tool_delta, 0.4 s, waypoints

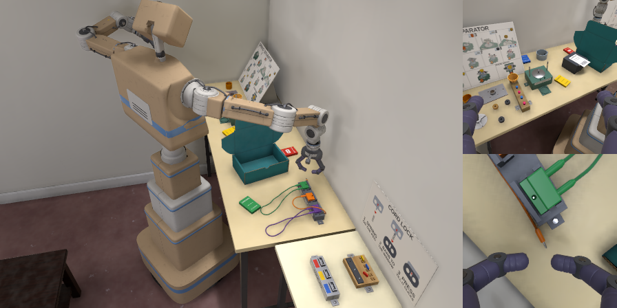R 326 1100 1210, 0 100 0, -90 0 43, 22, tips 0 -20 130, 0 19 131. L -369 764 1870, 85 46 -26, -26 -8 -96, 126, tips 0 75 146, 0 -74 147. Base. Camera 1159, -2 63 78, 100 3 0

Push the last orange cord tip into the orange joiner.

R502499511500500505501t500500500i500500500 L500500500500500500500 B500500500
